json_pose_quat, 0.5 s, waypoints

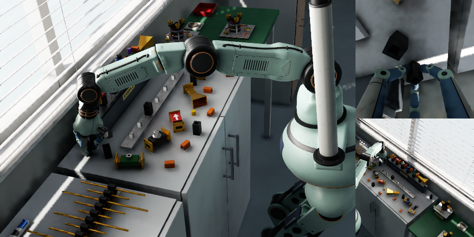R 666 311 32, 23 0 -97, 71 69 17, 26, tips 0 -20 147, 17 10 148, -21 12 147. Base. Camera -125 1326 1002, 33 -74 -58, -93 -35 -9
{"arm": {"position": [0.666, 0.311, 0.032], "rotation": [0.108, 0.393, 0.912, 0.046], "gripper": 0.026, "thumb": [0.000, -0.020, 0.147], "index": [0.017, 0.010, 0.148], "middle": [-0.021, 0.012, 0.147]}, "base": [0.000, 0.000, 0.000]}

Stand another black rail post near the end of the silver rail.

{"arm": {"position": [0.664, 0.310, 0.051], "rotation": [0.108, 0.397, 0.911, 0.045], "gripper": 0.008, "thumb": [0.000, -0.011, 0.142], "index": [0.003, 0.003, 0.139], "middle": [-0.007, 0.004, 0.140]}}
